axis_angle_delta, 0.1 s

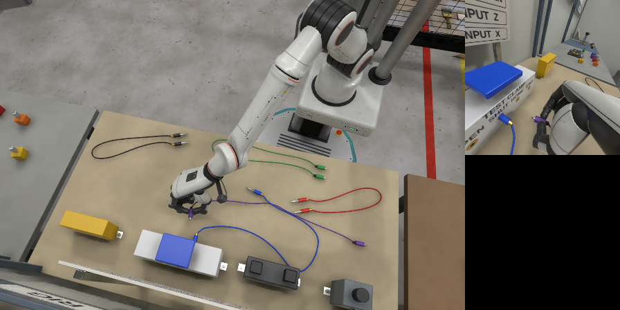R 689 -332 870, 35 11 -93, 28 -96 -1, 0, tips 25 51 154, 26 79 156, 9 64 89, -14 61 80, -31 59 72. Base. Camera 877 -101 1875, -40 -16 -90, -35 94 -1

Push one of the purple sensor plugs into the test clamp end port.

position: 0.8 -5.3 0.0; rotation: -0.11 0.00 -0.99 6.0; thumb: 0.3 2.3 -1.2; index: 0.5 -2.2 -1.3; middle: 0.0 0.0 0.0; ring: 0.0 0.0 0.0; little: 0.1 0.0 0.0
